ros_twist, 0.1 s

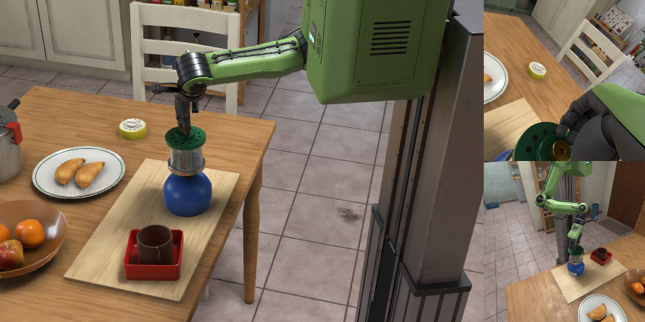R 318 -432 246, 0 0 -100, 1 -100 0, 28, tips 11 25 124, 24 69 125, 6 66 124, -10 42 56. Base. Camera 395 953 1086, -13 -82 -56, -99 15 1

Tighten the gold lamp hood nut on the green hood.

twist: {linear: {x: 0.007, y: -0.003, z: 0.002}, angular: {x: -0.03, y: 0.00, z: 0.60}}
gripper: {position: 0.031}
thumb: {thumb_x: 0.000, thumb_y: 0.000, thumb_z: 0.000}
index: {index_x: 0.000, index_y: 0.000, index_z: 0.000}
middle: {middle_x: 0.000, middle_y: 0.000, middle_z: 0.000}
ring: {ring_x: 0.000, ring_y: 0.000, ring_z: 0.000}
cmd_vel: {linear: {x: 0.000, y: 0.000}, angular: {z: 0.00}}
